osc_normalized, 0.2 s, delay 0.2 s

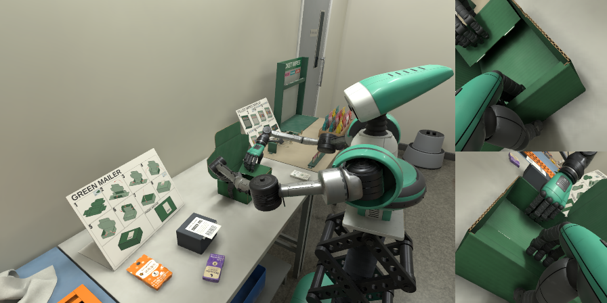R 555 -154 56, 3 27 -96, 6 96 27, 49, tips 15 15 124, 21 79 126, 4 79 125, -12 76 122, -28 77 109. L 560 77 20, 0 8 -100, 13 99 8, 5, tips 16 -38 123, 21 -58 125, 4 -57 124, -13 -56 122, -28 -56 109. Base. Camera 54 990 758, 46 -78 -43, -86 -50 -1

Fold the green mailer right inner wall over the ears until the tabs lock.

[-0.010, -0.069, -0.074, -0.211, 0.009, 0.054, 0.17, 0.000, 0.006, 0.001, 0.000, -0.010, -0.002, 0.000, -0.011, -0.002, 0.000, -0.011, -0.003, 0.000, -0.006, 0.000, 0.000, 0.000, 0.000, 0.000, 0.000, 0.000, 0.99, 0.000, 0.000, 0.000, 0.000, 0.000, 0.000, 0.000, 0.000, 0.000, 0.000, 0.000, 0.000, 0.000, 0.000, 0.000, 0.000, 0.000, 0.000]
